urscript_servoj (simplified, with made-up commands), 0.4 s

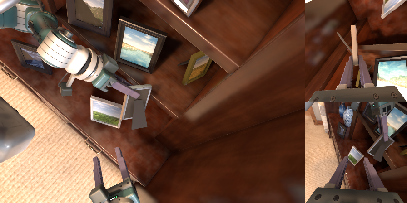R joints 58 40 -52 91 -72 78 -74, 350 -45 451, -12 75 -64, 93 32 20, 45. L joints 39 35 -38 128 28 -92 82, 423 122 449, 70 -16 -70, -27 84 -47, 14. Torso joints 622. Camera 352 -85 1048, 19 28 -94, 98 -9 17
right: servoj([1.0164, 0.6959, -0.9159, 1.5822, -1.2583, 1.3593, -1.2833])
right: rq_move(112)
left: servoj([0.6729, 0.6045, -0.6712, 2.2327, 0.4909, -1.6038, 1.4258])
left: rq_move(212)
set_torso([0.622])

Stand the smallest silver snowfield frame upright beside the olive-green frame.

right: servoj([1.0168, 0.6953, -0.9161, 1.5806, -1.2578, 1.3606, -1.2841])
left: servoj([1.0911, 0.3814, -0.8220, 1.8276, 0.3999, -1.8400, 1.2948])
left: rq_move(255)
